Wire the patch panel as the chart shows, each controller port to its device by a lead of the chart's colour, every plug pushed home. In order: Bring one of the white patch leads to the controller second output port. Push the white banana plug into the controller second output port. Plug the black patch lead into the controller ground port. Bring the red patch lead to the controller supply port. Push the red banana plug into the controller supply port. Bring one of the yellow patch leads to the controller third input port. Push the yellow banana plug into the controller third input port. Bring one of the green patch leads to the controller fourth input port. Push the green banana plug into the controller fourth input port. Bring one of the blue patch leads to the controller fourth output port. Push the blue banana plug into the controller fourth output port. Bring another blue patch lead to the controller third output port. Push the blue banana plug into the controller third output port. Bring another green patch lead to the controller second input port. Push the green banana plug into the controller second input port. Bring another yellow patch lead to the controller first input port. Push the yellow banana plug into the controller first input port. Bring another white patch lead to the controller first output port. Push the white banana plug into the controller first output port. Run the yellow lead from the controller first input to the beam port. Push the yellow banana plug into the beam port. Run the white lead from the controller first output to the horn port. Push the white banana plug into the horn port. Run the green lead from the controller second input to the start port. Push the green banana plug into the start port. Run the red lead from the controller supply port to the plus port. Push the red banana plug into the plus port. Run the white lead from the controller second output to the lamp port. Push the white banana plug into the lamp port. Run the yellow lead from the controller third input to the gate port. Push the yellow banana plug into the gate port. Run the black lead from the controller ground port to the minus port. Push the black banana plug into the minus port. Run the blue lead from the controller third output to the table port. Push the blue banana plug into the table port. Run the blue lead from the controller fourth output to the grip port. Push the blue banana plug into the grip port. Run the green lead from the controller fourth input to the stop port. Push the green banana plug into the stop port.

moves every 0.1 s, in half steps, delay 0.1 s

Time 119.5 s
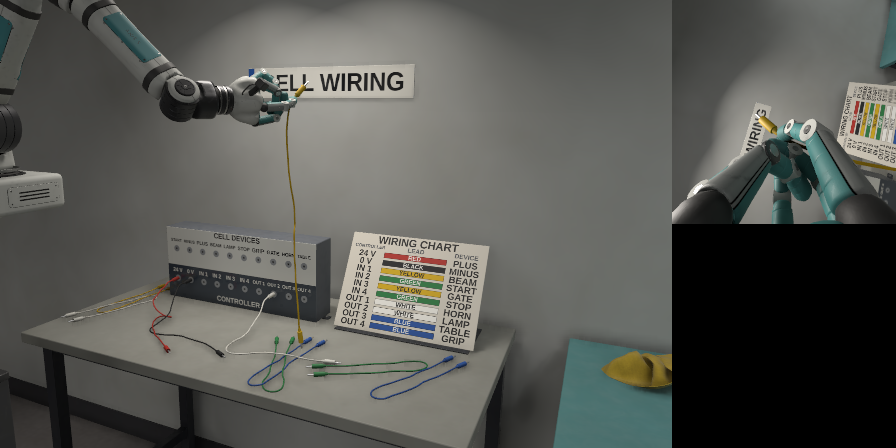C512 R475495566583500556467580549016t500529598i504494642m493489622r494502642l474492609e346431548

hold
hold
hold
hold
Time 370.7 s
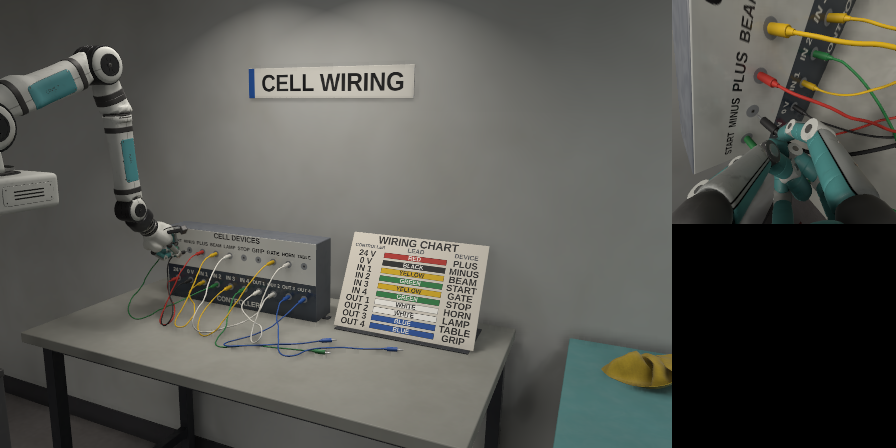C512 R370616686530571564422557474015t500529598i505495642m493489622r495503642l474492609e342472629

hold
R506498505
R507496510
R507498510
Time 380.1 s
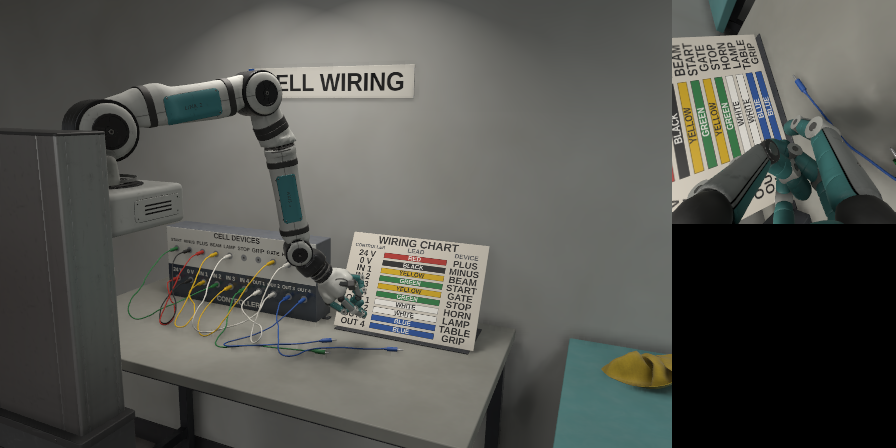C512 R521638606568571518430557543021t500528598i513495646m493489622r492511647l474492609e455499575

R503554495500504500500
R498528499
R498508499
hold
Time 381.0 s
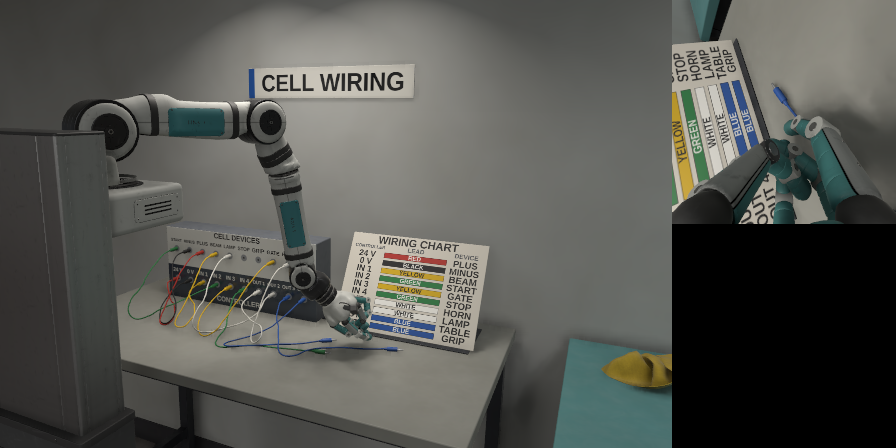C512 R524649605569571515431557545021t500528598i513495646m493489622r492511647l474492609e456507575

R543542489499506498500
R527534494
R510518497
R499508498i502501501
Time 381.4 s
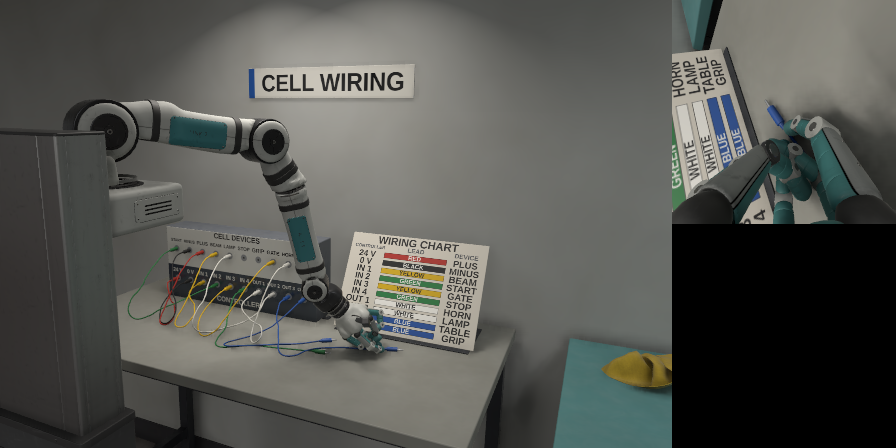C512 R532657603570570513434558548020t500528597i512495646m493489622r491509646l474492609e458518572

Ri504503503r501506502
Ri507505503r502510503
Ri508507503r503513504
Ri511507504r502515504
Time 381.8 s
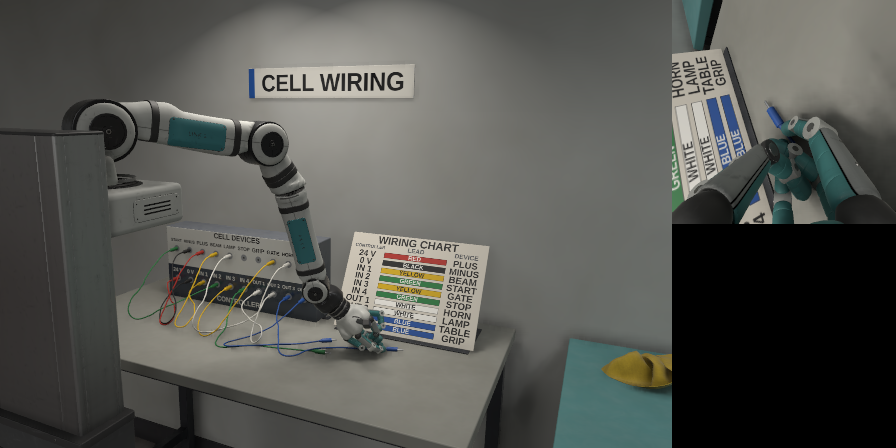C512 R532657603570570513434558548020t500528598i511494646m493489622r491509645l474492609e458519572

R497508497499500502500i513507504r501516505
hold
hold
Ri491502497r504493498
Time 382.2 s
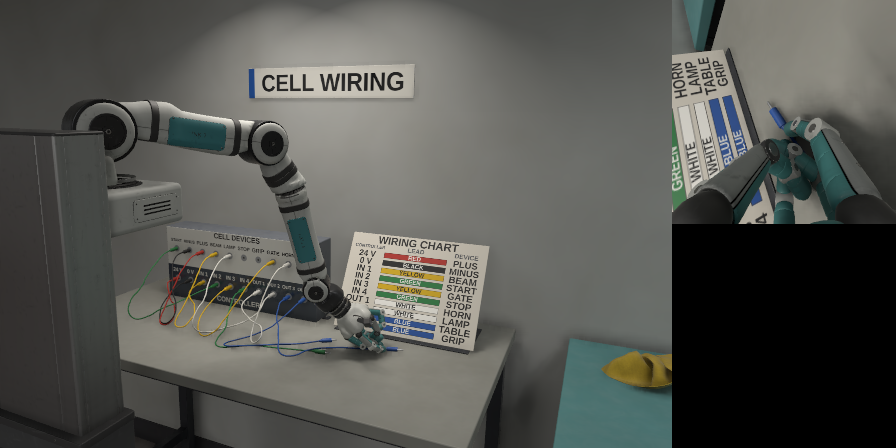C512 R533656603570570512434558548020t500528598i513497646m493489622r493511646l474492609e458518572

Ri487503492r507489492
hold
Ri494502495r505495495
Ri497502498r503497497
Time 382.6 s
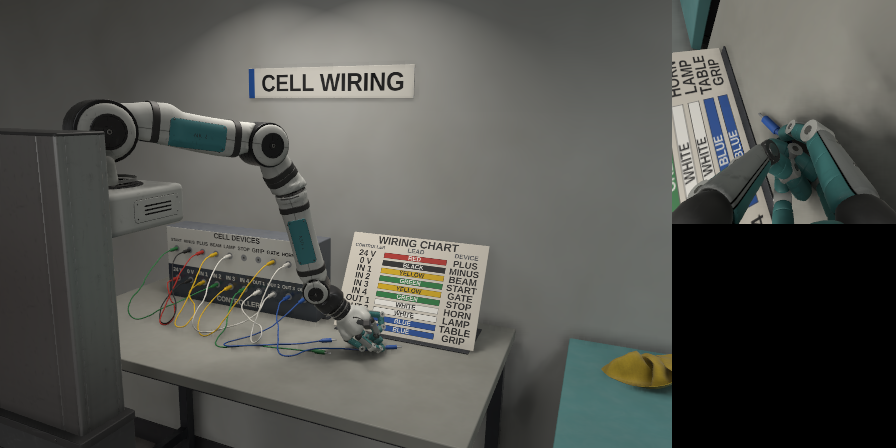C512 R532658603570571512433558547016t500528598i505496643m493489622r494504642l474492609e458519572

Ri491504494r506493494
Ri490504493r507492493
Rr507491493
Rr507492493
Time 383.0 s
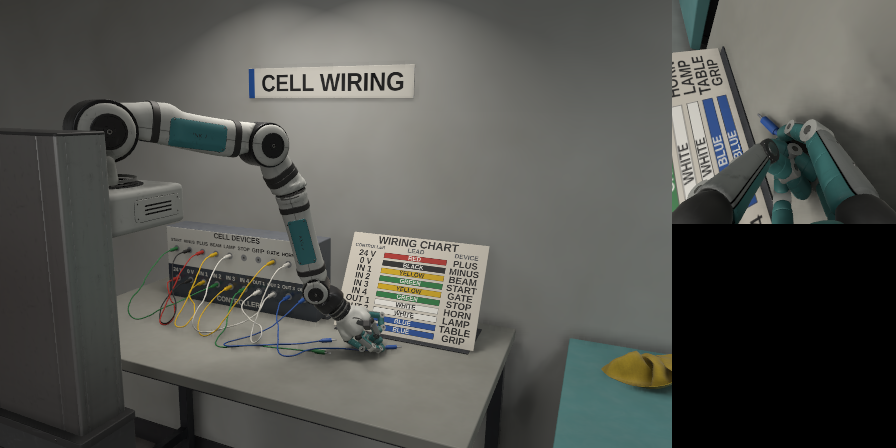C512 R532658603570571512433557547016t500528598i504495642m493489622r493503642l474492609e458519572

hold
hold
Ri510502505r498509505
hold
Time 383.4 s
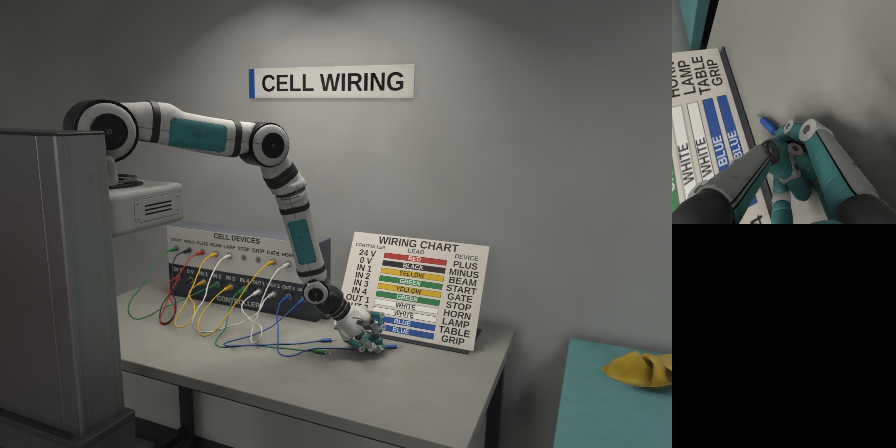C512 R532658603570571512433557547016t500528598i504494642m493489622r493503642l474492609e458519572

Ri509501504
Ri513502505r498512505
Ri515503505r498516506
Ri517505506r500518506
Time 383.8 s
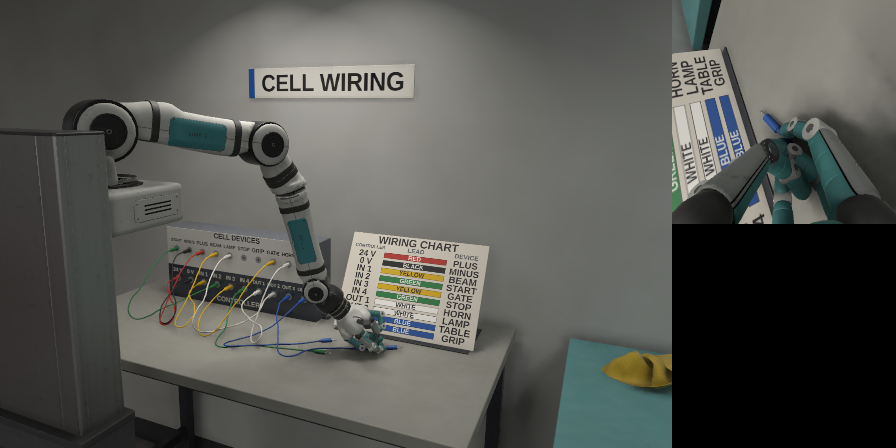C512 R532657603570570512434558547019t500528599i509495645m493489621r492507645l474492609e458519572

Ri517505505r500518505
Ri516505505r500518505
Rr498517505
hold
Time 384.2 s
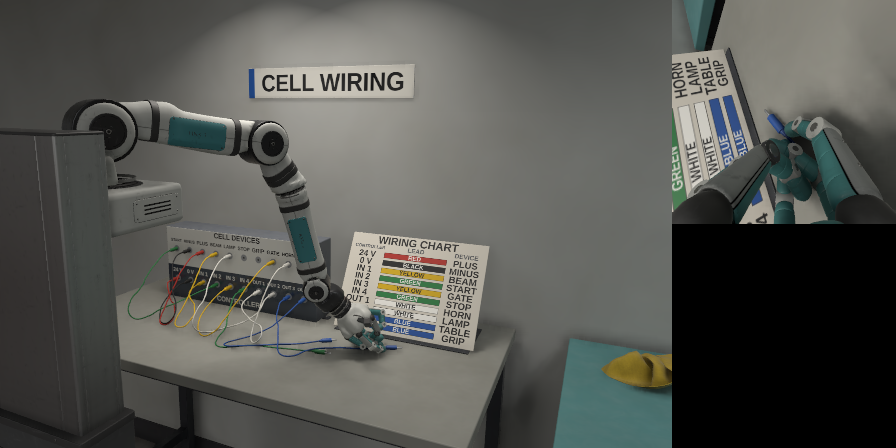C512 R533656604570570513434558548020t500529598i513497646m493489622r494511646l474492609e458518572

hold
hold
R490510495499498502500
R486508494499494502500
hold
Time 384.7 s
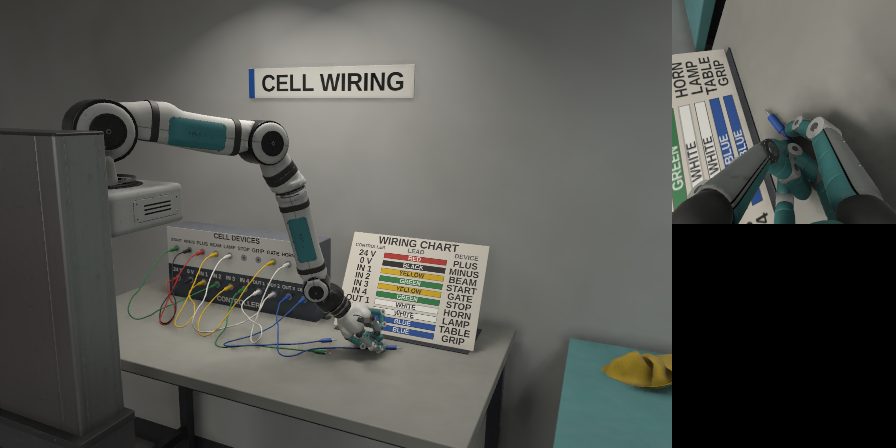C512 R533656604570570513434558547021t500528598i514497646m493489622r493513646l474492609e458518572

R492514494
hold
hold
Ri487503493r507489493
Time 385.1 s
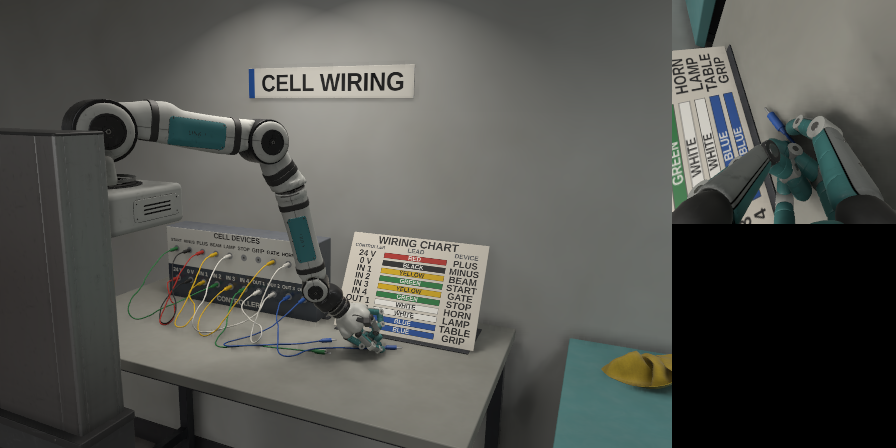C512 R532656603570570514433558546022t500529598i515496647m493489622r492514647l474492609e458518572

hold
hold
Ri497500498r501497498
Ri499500499r499498499
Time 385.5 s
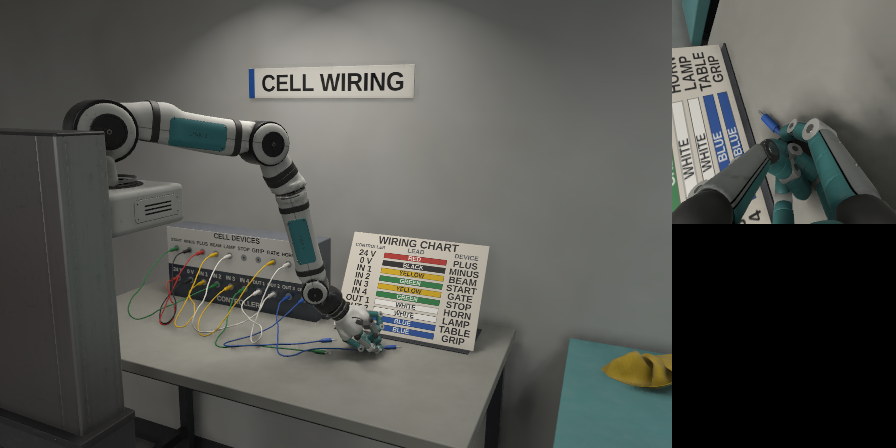C512 R531658603569571514432558545016t500528598i506496642m493489622r495505642l474492609e458519572

Ri499499499r499498500
Ri491504493r506492494
Ri490504493
R498498499
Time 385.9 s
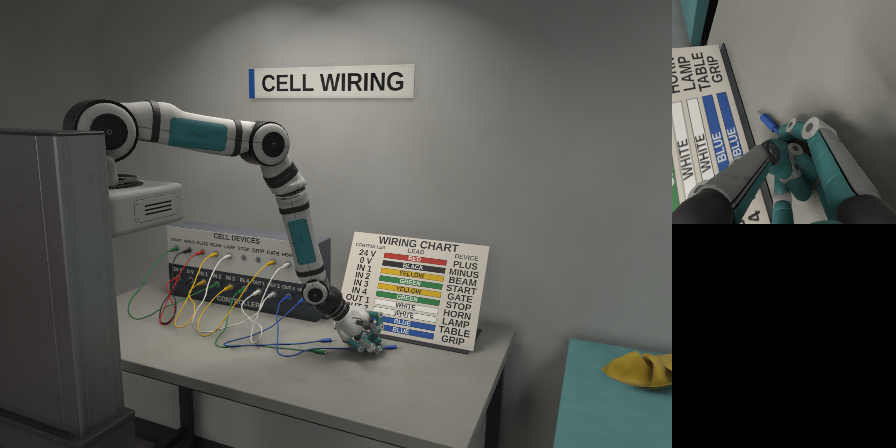C512 R531658603569571514432558545016t500528598i505495641m493489622r494503641l474492609e458519572

Rr506494494
hold
hold
hold
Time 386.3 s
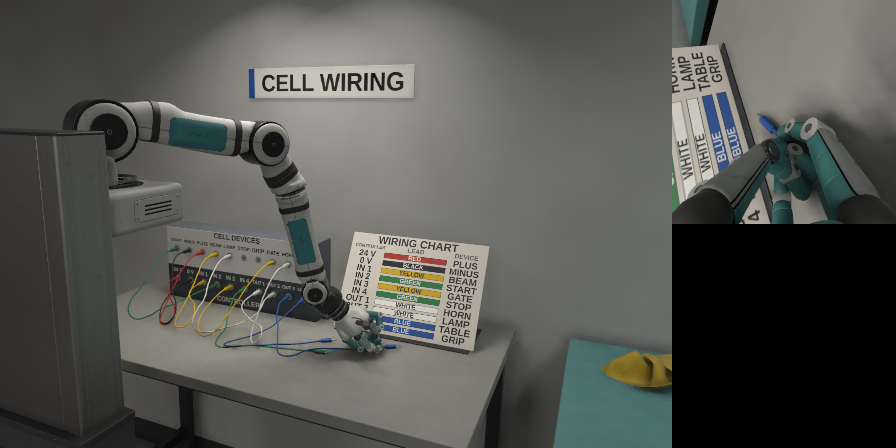C512 R531658603569571514432558545016t500528598i504494641m493489622r494502641l474492609e458519572

hold
R498480499
R495460497500498500500
R484436490500494500500
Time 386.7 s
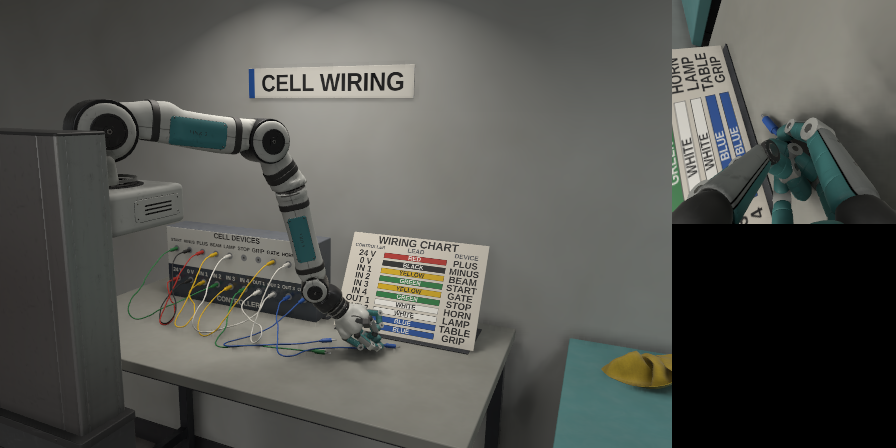C512 R531655603569571514432558545016t500528598i504494641m493489622r494502641l474492609e458517572

R473420479500490500500
R457408469500484500500
R444404461500480500500
R438402454500476500500
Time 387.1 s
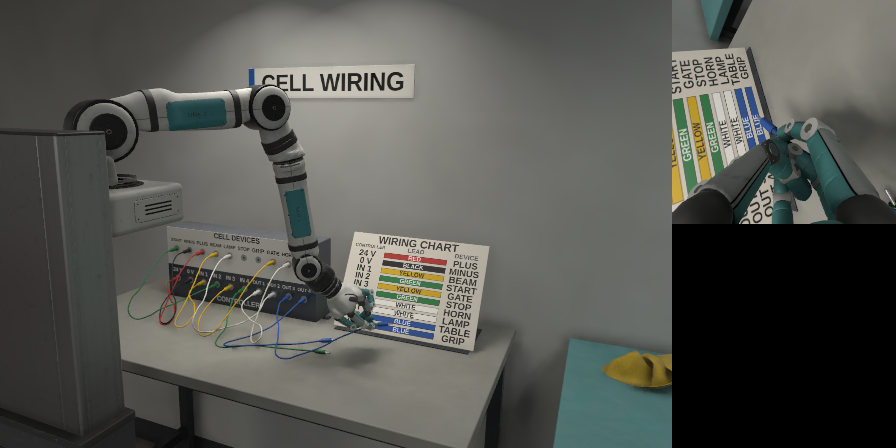C512 R524638598568571521428558538016t500528598i504494641m493489622r494502641l474492609e459498570

R436404455500474500500
R429408459500472500500
R421414468500470500500
R410424479500468500500
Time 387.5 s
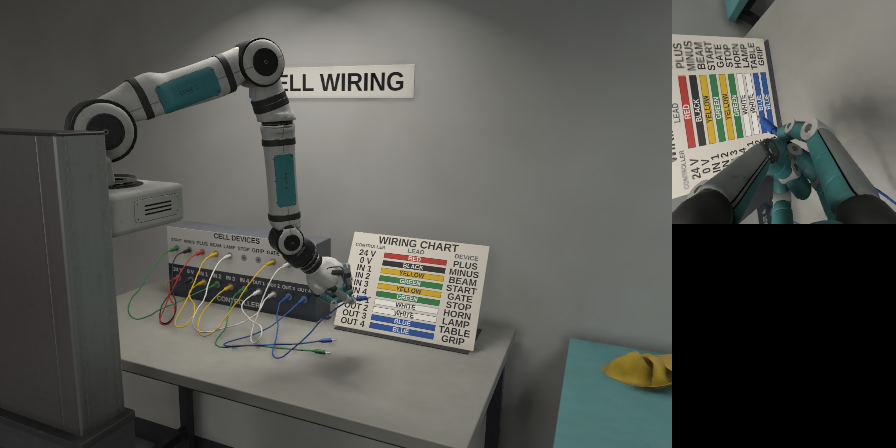C512 R509617590562571533422558523016t500528598i504494641m493489622r494502641l474492609e457475562

R400436495500468500500
R391458514501468502500
R388476532501468502500
R391492548502468499500
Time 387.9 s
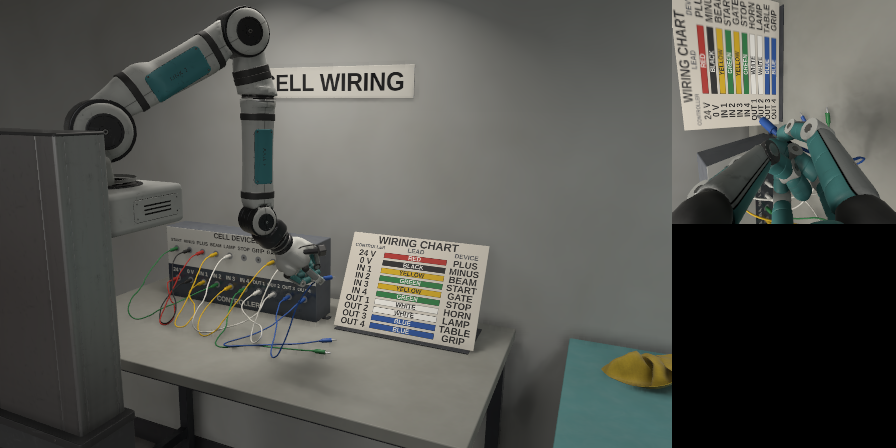C512 R487606591552571547418557504016t500528598i504494641m493489622r494502641l474492609e450460557

R397502561502468499500
R415508576501470502500
R436512593501472502500
R463518605500474500500
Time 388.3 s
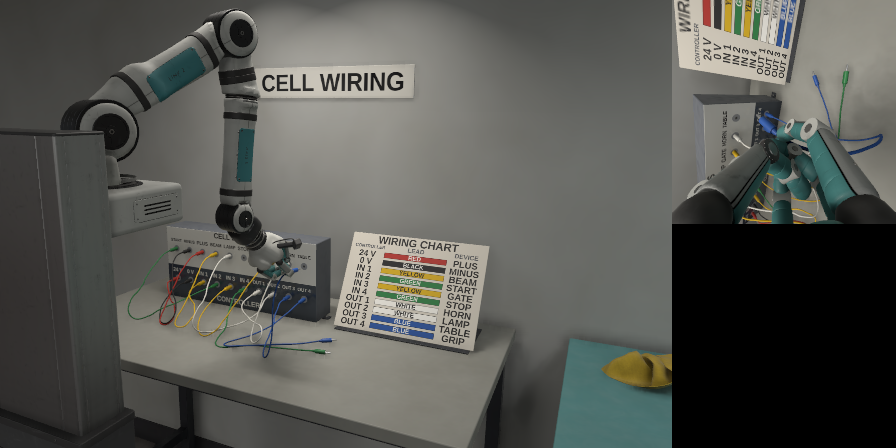C512 R465607609539571559420557484016t500528598i504494641m493489621r494502641l474492609e439461571

R488524610500476500500
R506528603501482502500
R516532587502488501500
R519530563502492499500
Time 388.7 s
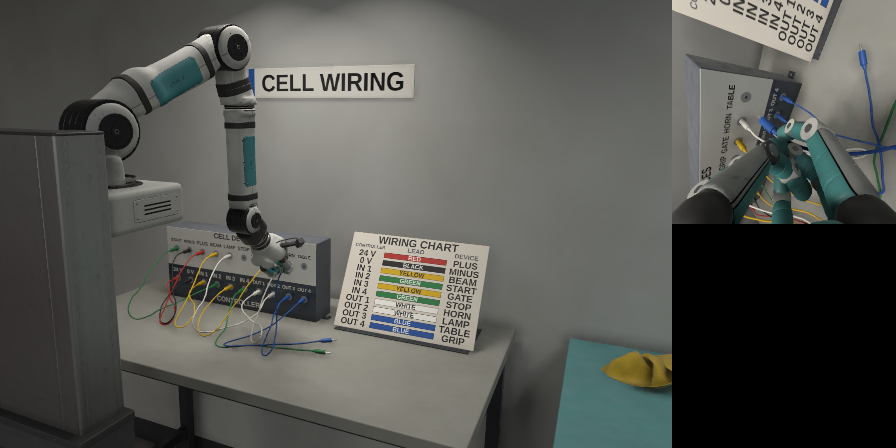C512 R464612630531571563422557474016t500529598i504494641m493489622r494502641l474492609e436466578

R517522541
R510510518
R504502505
hold
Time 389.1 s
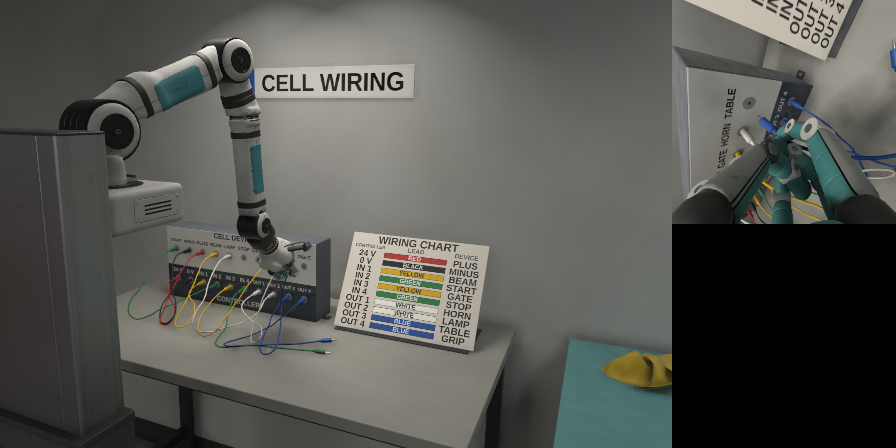C512 R467617638530571564423558472016t500528598i504494641m493489622r494502641l474492609e436472582

hold
hold
R512496507504508499500
R521494514508514498500
R516496512506510498500
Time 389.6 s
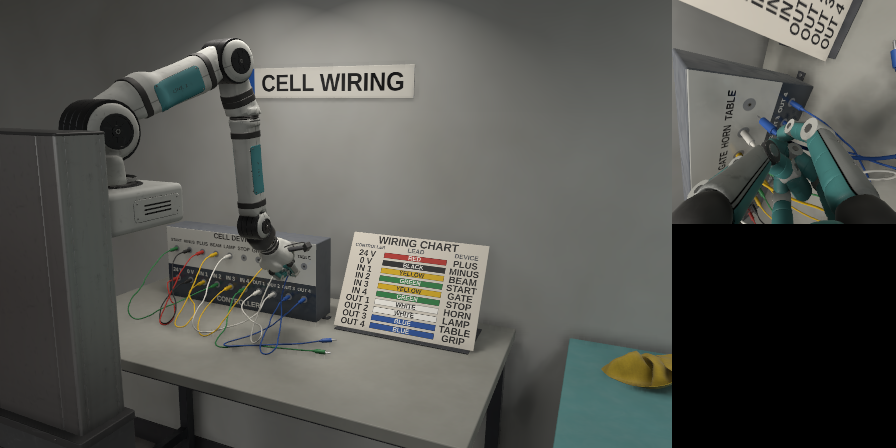C512 R468617639532570564423558475016t500528598i504494641m493489622r494502641l474492609e436473583

hold
hold
hold
hold
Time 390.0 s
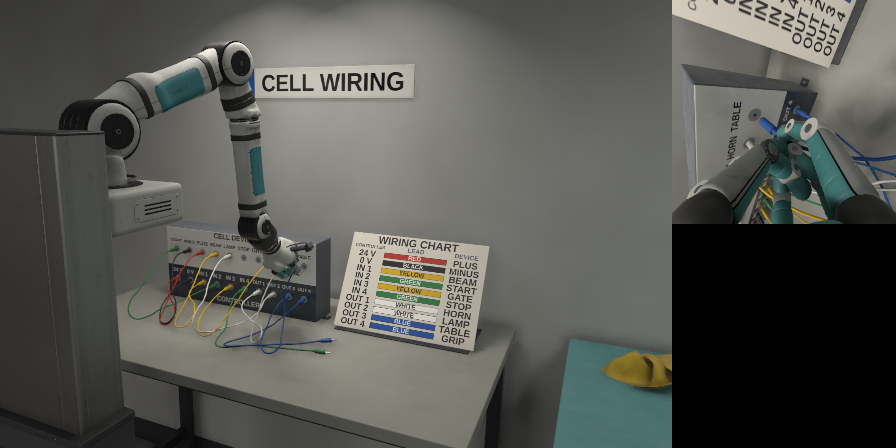C512 R470616640535568564422559480016t500528598i504494641m493489622r494502641l474492609e436474584

R501496504
R504496507
R504496507
R501498504
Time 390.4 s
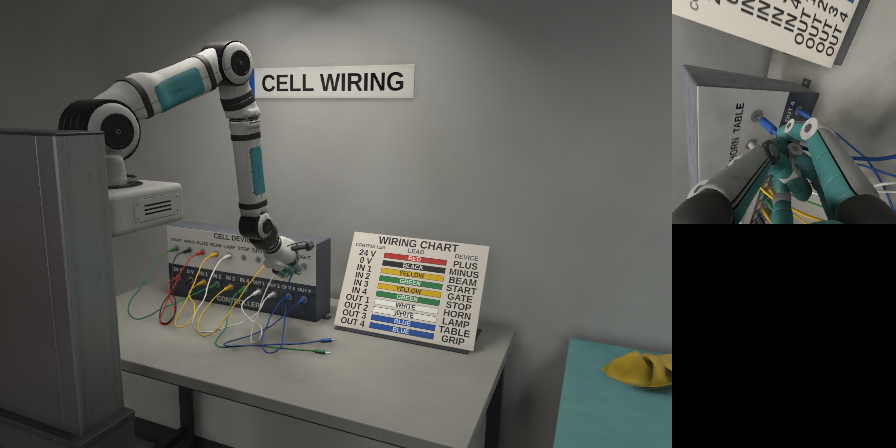C512 R471616642535568564422559480016t500528598i504494641m493489622r494502641l474492609e436474584

R499500504
R498500507
R502498512
R507494515
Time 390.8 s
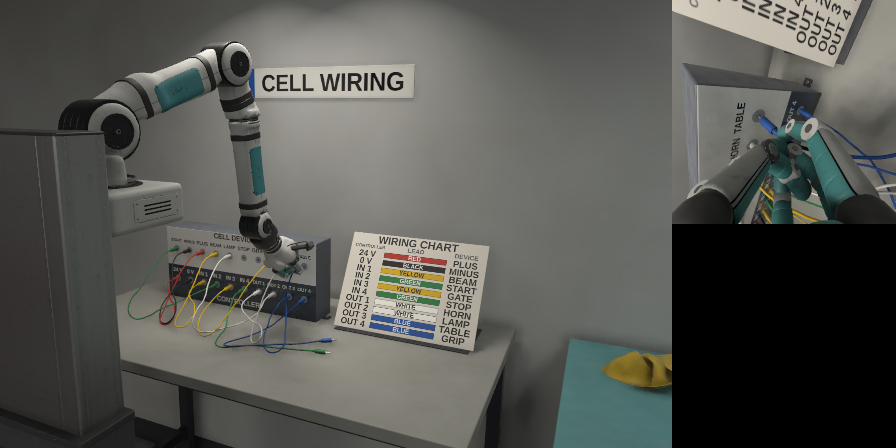C512 R471616643535568564422559480016t500528598i504495641m493489622r494503641l474492609e435474584

R509492516
R509492514
R509492514
R509494516
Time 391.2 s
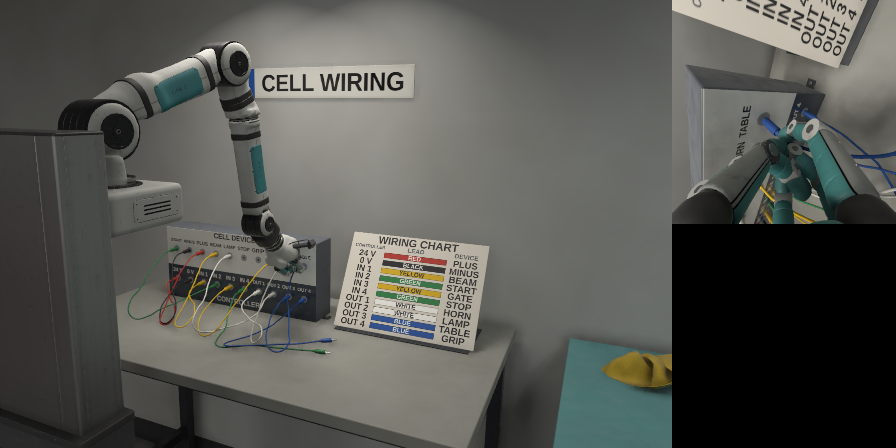C512 R472616645535569564422559479016t500528598i505497641m493489622r495505641l474492609e435474585

R507496517
R507498517r505491493
R506498513
R505496511r505490493
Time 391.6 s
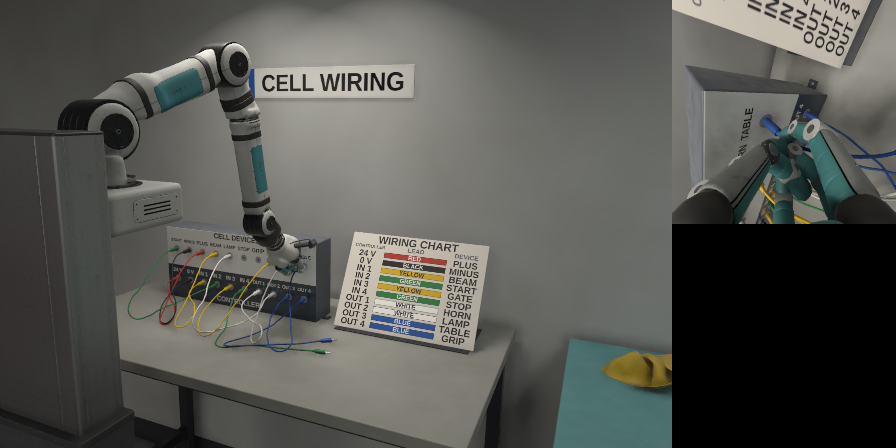C512 R472616647535569564422559479016t500528598i506498641m493489622r496505641l474492609e435474585

Rr506490492
R504498507
R499500498
R497500490
R498500492
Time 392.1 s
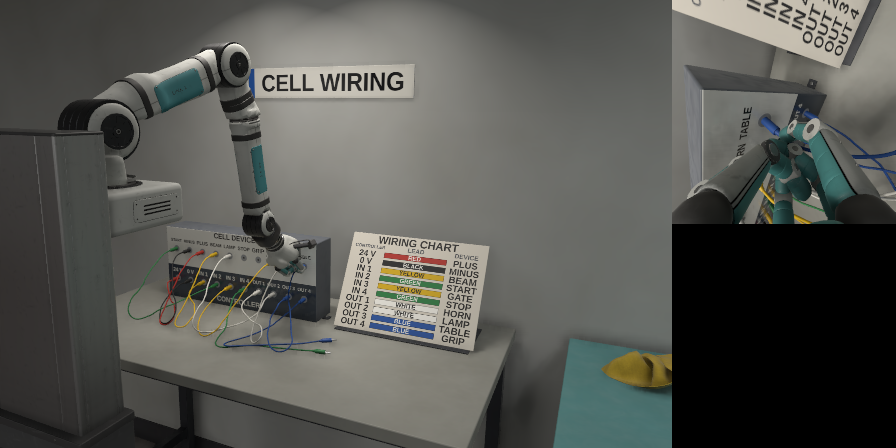C512 R472616646535568564422559480016t500528598i505497641m493489622r495504641l474492609e435475585

hold
R499498496
hold
hold
Ri508501505r498508505
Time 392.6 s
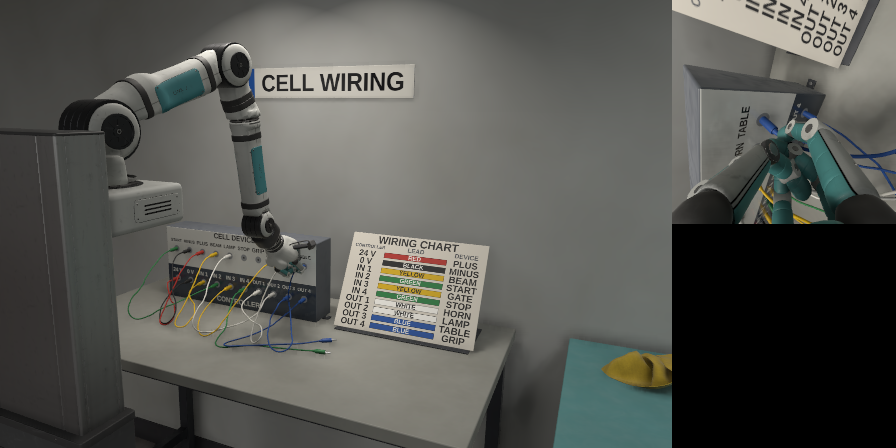C512 R472616645535568564422559480016t500528598i504495640m493489622r494503641l474492609e435475585

hold
Ri508500505
Ri505500503r498504503
hold
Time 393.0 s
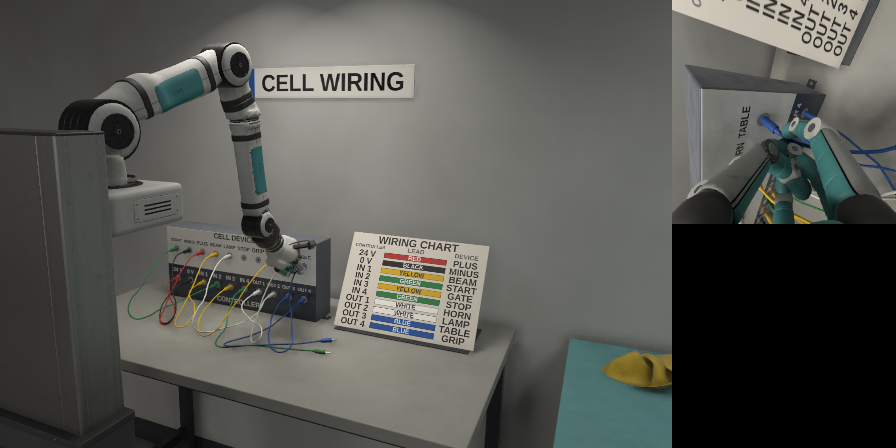C512 R472616645535568564422559480019t500528598i511496645m493489622r493510645l474492609e435475585

hold
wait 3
R496480489
R494460475
R501452449500506500500
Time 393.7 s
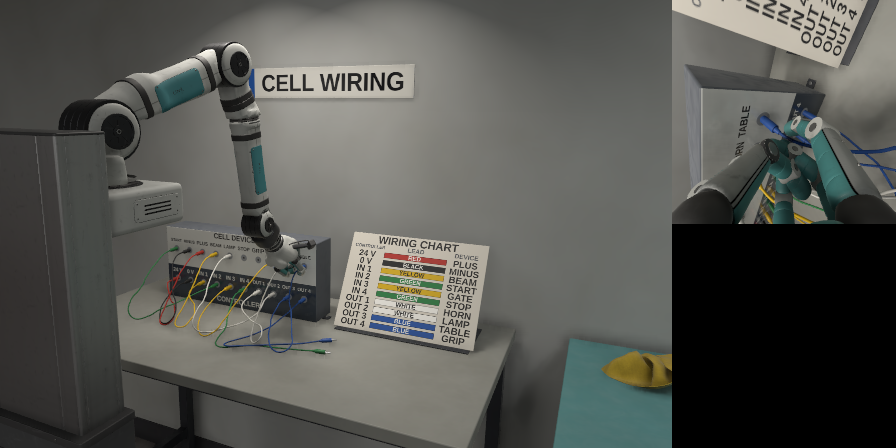C512 R471614644535568564422559480021t500528599i513496646m493489621r492511647l474492609e434470583

R511462426501514502500
R519496413499522502500
R523534411498526501500
R520568423498528501500
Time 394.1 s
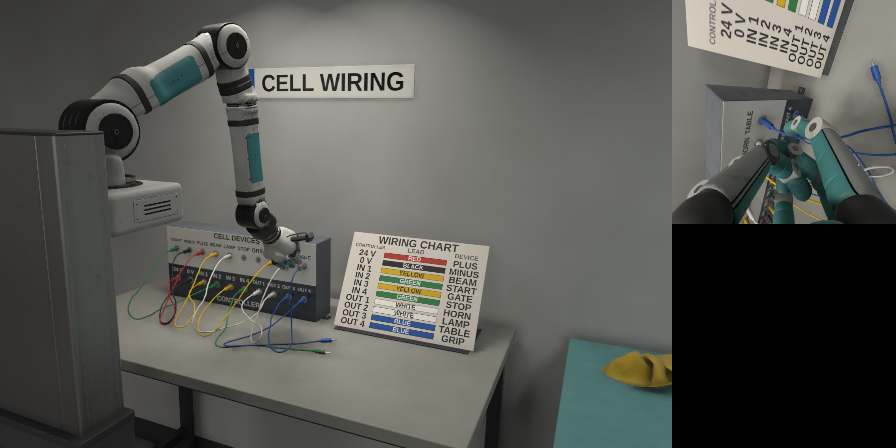C512 R473608630540569561420558487021t500528598i513496646m493489622r492511647l474492609e436465578

R516586437498528501500
R511596446498528501500
R511598453498526501500
R509592462498520501500
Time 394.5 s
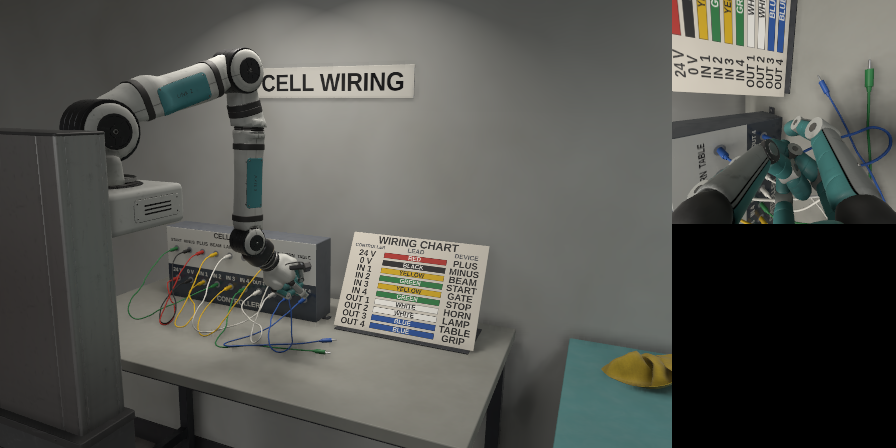C512 R477626616551570550418558503021t500528598i513496646m493489622r492511647l474492609e443481581

R506584471498514501500
R501566483
R500546492500502500500
R499524498
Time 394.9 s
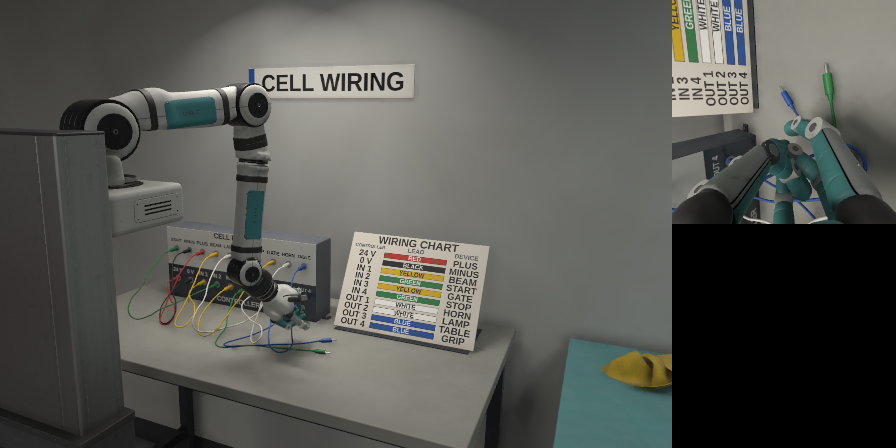C512 R479646609556571544419557511021t500528597i513496646m493489622r492511647l474492609e447501584

hold
hold
R499498498
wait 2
R512508505500508500500
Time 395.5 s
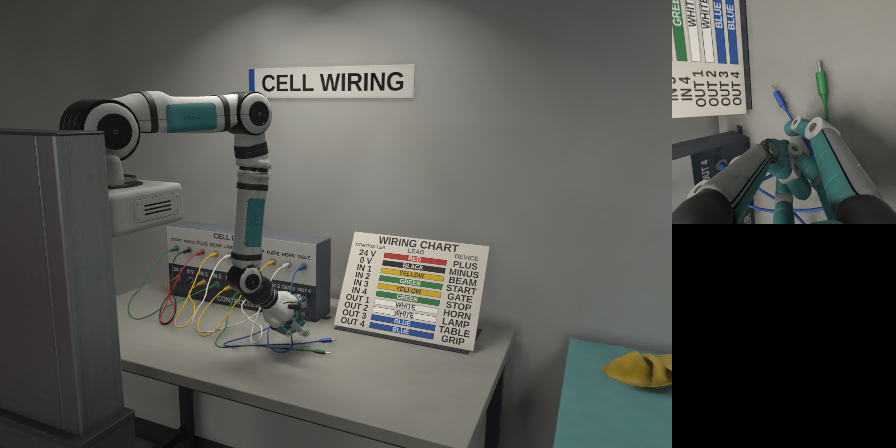C512 R479648609556571544419557511021t500528599i513496646m493489621r492511647l474492609e447502584

R525522513500516500500
R532536517500520500500
R533540519500520500500
R522532512
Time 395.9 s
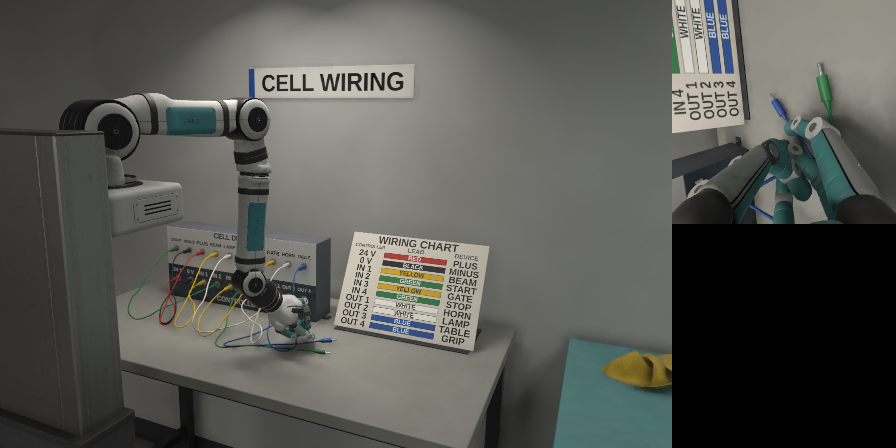C512 R485654612560571537421557521021t500529598i513496646m493489622r491511647l474492609e445509587

R509518503500504500500
R501508498i502500501
Ri505501503r502505502
Ri509502504r503508503
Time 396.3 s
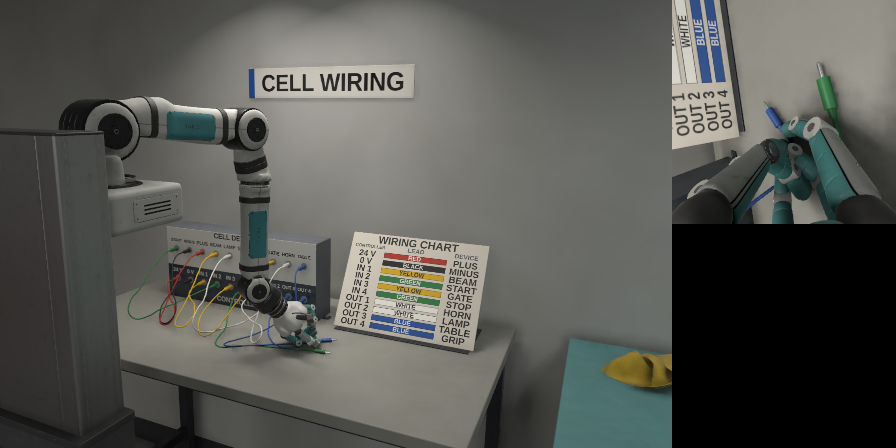C512 R487657614562570535421557524020t500528598i510494645m493489622r490508646l474492609e444511587

Ri511504504r504512503
Ri513506505r503514504
Ri514506505r502515504
hold
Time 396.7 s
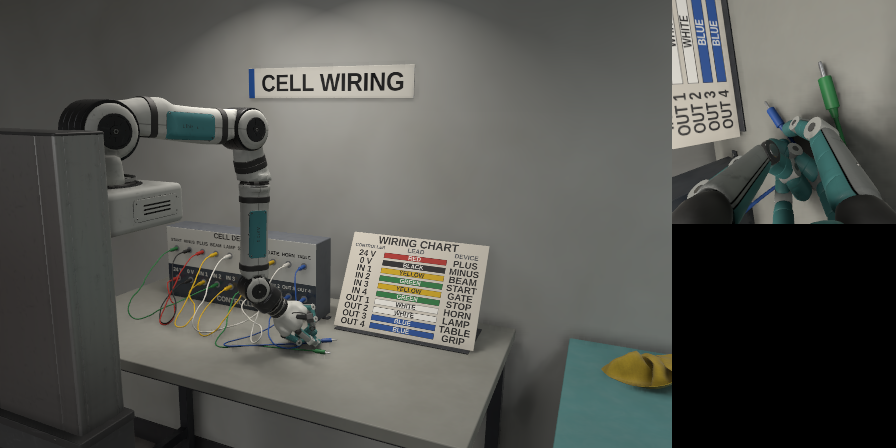C512 R487657614562570535422557524020t500528597i512496646m493489622r492509646l474492609e444511587

hold
Ri491502497r505492496
Ri487503492r507489492
hold
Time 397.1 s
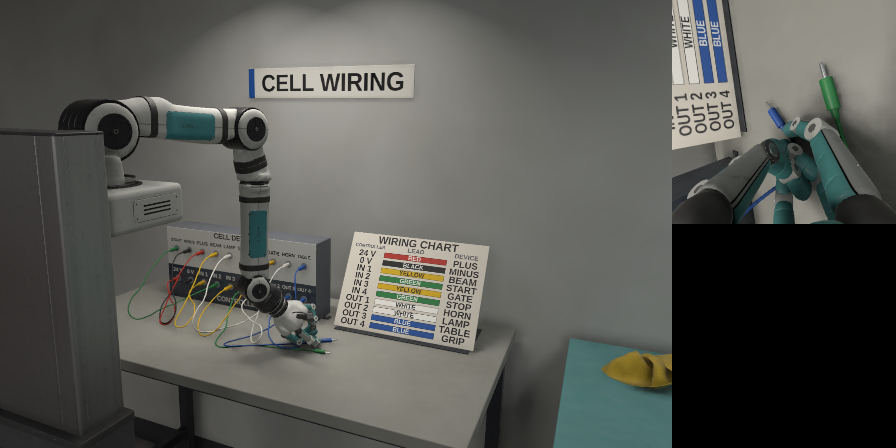C512 R487657614562570535422557524017t500528598i507496644m493489622r494506644l474492609e444512587

Ri494503495r504495496
Ri492504494r506494494
R499498496r507493494
hold
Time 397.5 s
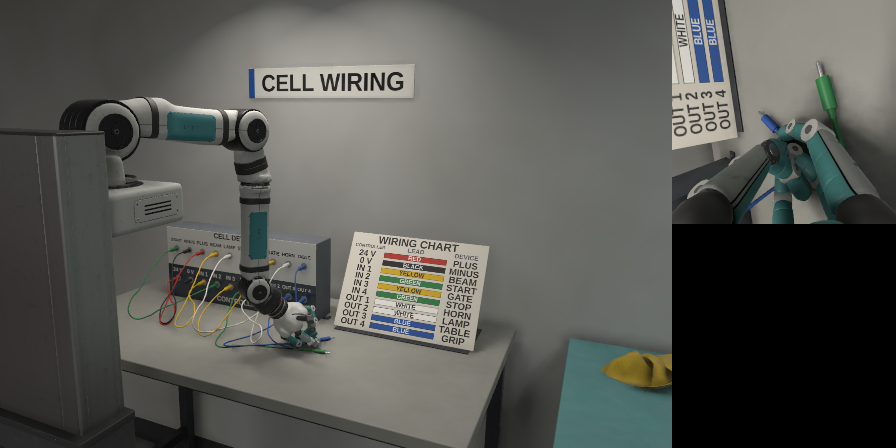C512 R487658614562571535421557523016t500528598i505495643m493489622r495504642l474492609e444512587

hold
hold
hold
R502480493
R504460484500502500500
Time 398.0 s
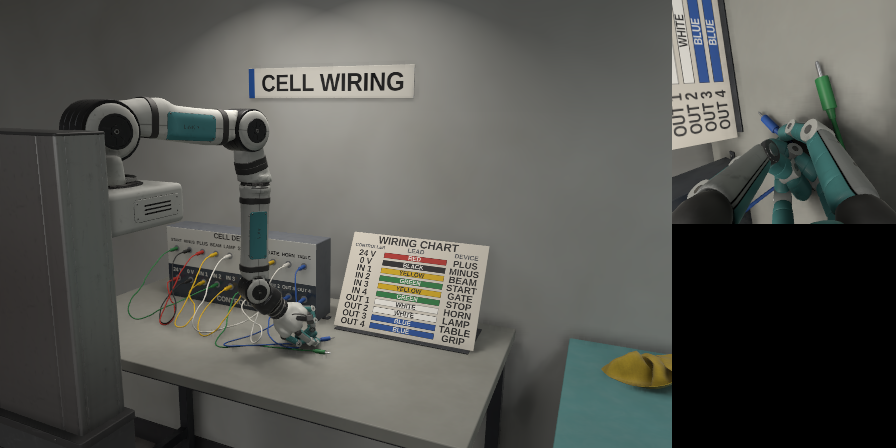C512 R487658614562571535421557523016t500528598i505495642m493489622r495503642l474492609e444512587

R507440467
R506430446500504500500
R505432419500510500500
R498440396500516500500
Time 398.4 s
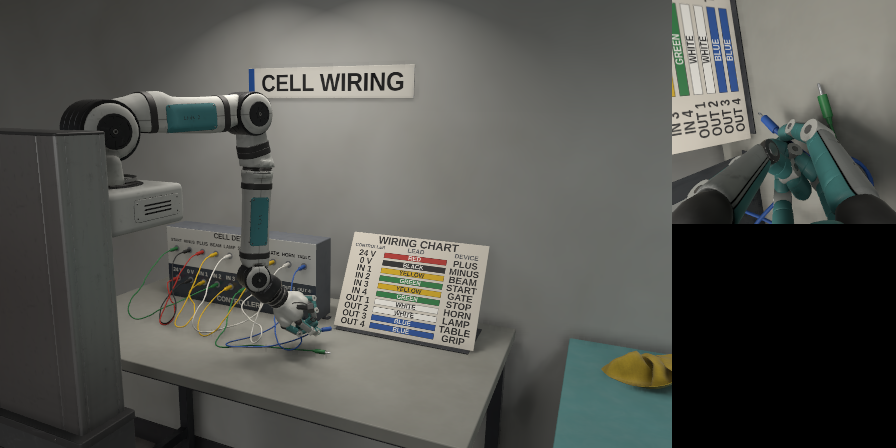C512 R488646607562571534422557525016t500528598i505495642m493489622r495503642l474492609e447500583

R486446387499522498500
R473448391499526498500
R448444405500526500500
R423440427500526500500
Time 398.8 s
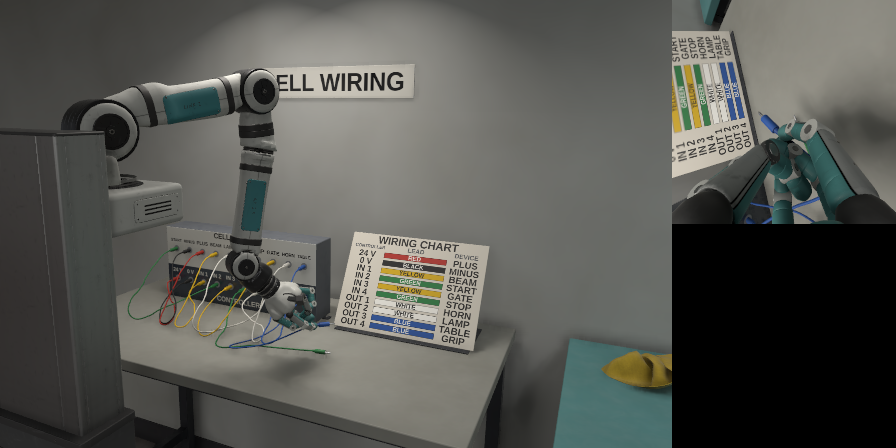C512 R484632581567571522427557538016t500528598i505495642m493489622r495503642l474492609e451486575

R406436466499522498500
R399434506499516498500
R400438541
R406444562498496499500
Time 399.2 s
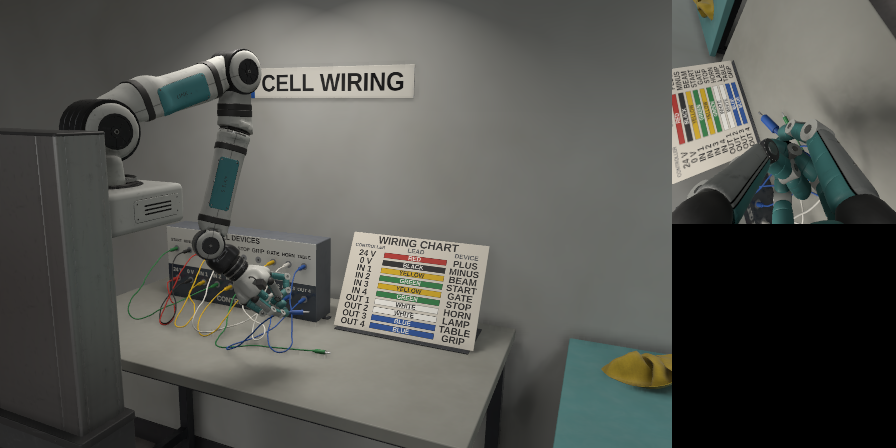C512 R467620575569571514432557547016t500528598i505495642m493489621r495503642l474492609e437477584

R413448577500482500500
R419452585500468500500
R426458587500456500500
R432464594501446502500
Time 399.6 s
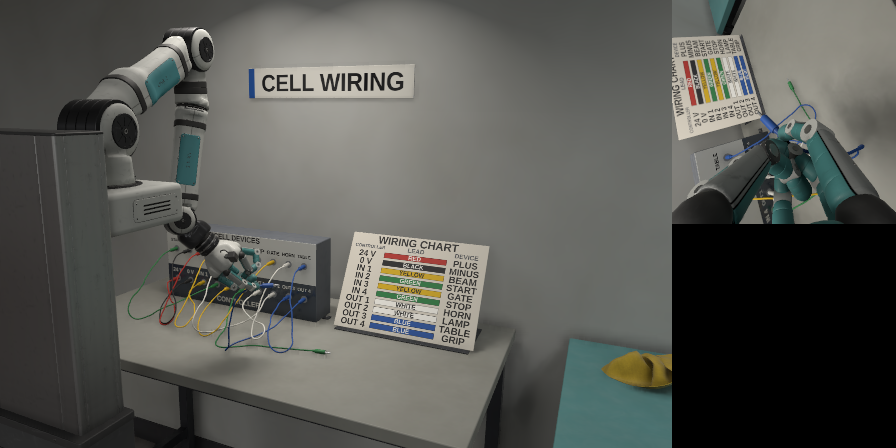C512 R447609591567571522428557538015t500529598i505495642m493489622r495503642l474492609e410464592

R439472600501440502500
R447482606500440500500
R457498612500442500500
R469512618501444502500
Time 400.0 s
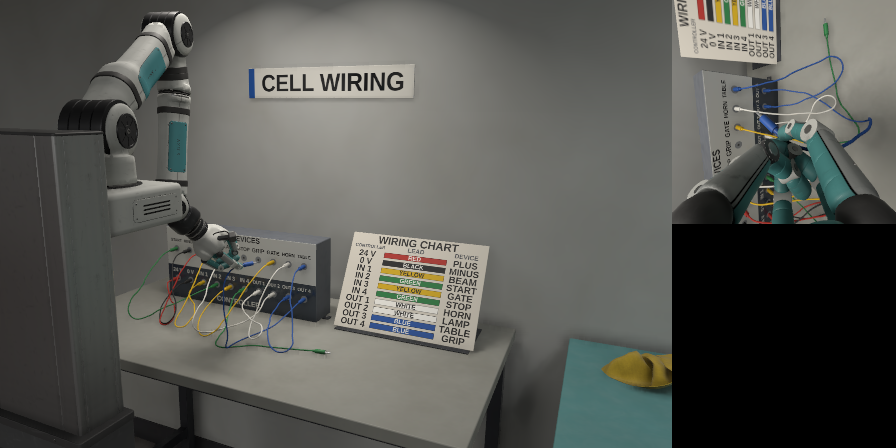C512 R433603614553571547418558505016t500528598i505495642m493489622r495503642l474492609e401457589

R482524618501452502500
R494532617502462501500
R506538607502476501500
R515540590501488502500
